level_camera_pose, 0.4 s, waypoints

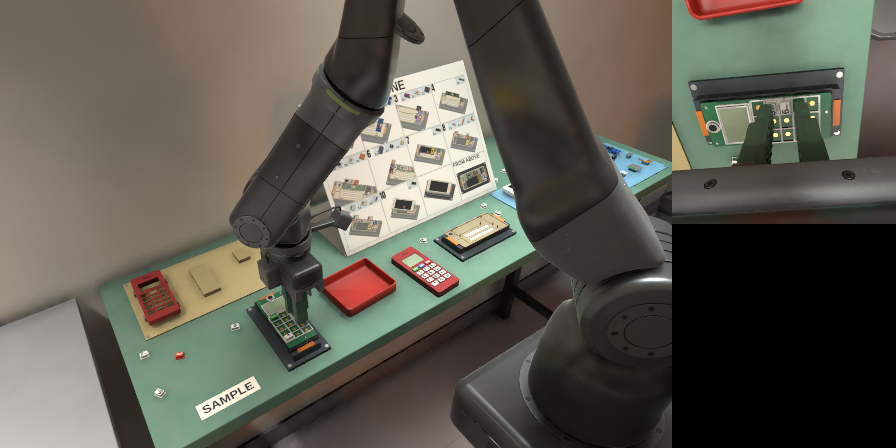R -82 542 527, 0 100 0, 55 0 -84, 18. Base. Camera 594, -2 58 81, 100 4 0
R479635382500600500555500416018 B500500500

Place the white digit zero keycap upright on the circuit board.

R455635384500600500532500405018
